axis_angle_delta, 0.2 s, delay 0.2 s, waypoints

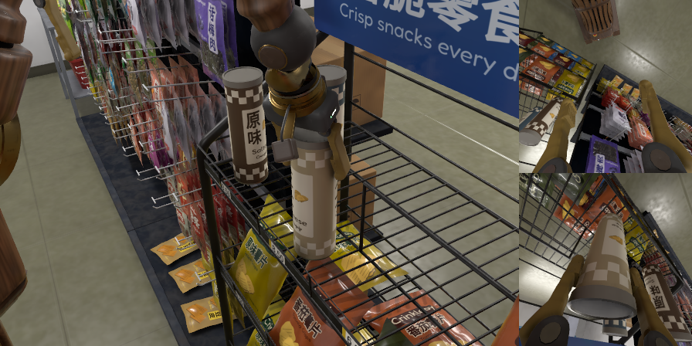R 387 -465 161, 33 -9 -94, 25 97 0, 67. L 430 -10 285, 0 1 -100, 0 100 1, 100. Camera -195 -597 533, 78 29 -55, 31 -95 -7

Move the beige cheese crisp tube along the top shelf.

right position: 0.2 0.1 1.1; rotation: -0.44 -0.33 0.84 0.2; gripper: 6.5
left position: 0.0 0.0 0.0; rotation: -0.61 -0.78 -0.13 0.1
